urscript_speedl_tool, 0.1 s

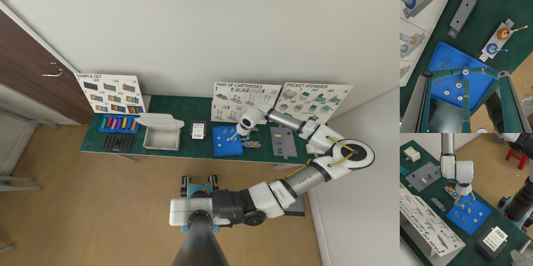R 252 877 303, 1 100 0, 1 0 -100, 29, tips 0 -21 200, 19 10 200, -18 10 200. Base. Camera 940, 0 93 36, 100 0 0

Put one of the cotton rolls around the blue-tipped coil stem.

speedl(in_tool([0.000, 0.000, 0.000, 0.00, 0.00, 0.00]), a=5)
rq_move(212)
set_thumb([0.000, 0.000, 0.000])
set_index([0.000, 0.000, 0.000])
set_middle([0.000, 0.000, 0.000])
set_base([0.000, 0.000, 0.00])
